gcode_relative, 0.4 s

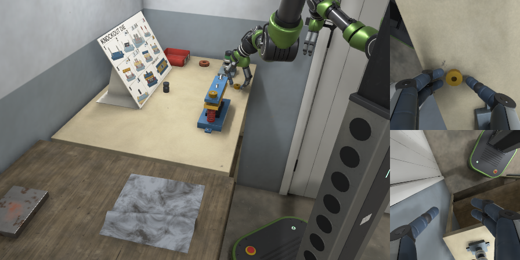R 446 -301 167, 0 0 -100, -50 87 0, 60, tips 0 -39 145, 12 38 146, -12 38 146. L 542 11 24, 0 0 -100, 89 46 0, 40, tips 0 29 145, 12 -29 146, -12 -29 146. Base. Camera -510 874 671, 70 -44 -56, -50 -86 4

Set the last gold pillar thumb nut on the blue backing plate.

T1 G91 G1 X0.0 Y0.0 Z0.0 A0.0 B0.0 C0.0 S60.0
T2 G91 G1 X0.5 Y0.3 Z-0.9 A0.0 B0.0 C0.0 S42.8
T2 M100 (thumb) 0.0 -2.1 0.0
T2 M100 (index) 0.0 2.2 0.0
T2 M100 (middle) 0.0 2.7 0.0
